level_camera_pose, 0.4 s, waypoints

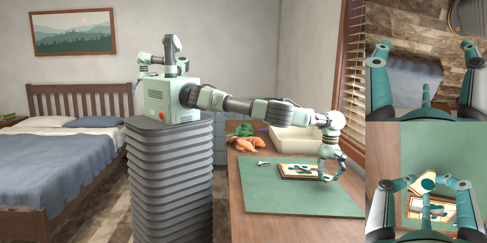R 591 519 1096, 0 100 0, -90 0 43, 45, tips 0 -31 147, 26 15 146, -26 16 147. L -272 260 1975, 0 100 0, 56 0 -83, 142, tips 0 82 147, 71 -41 147, -71 -41 147. Base. Camera 584, -1 23 97, 100 3 0
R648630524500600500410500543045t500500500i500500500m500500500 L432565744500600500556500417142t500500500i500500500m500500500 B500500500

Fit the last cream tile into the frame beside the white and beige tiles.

R652630554500600500469500595030t500507498i495497498m507493498
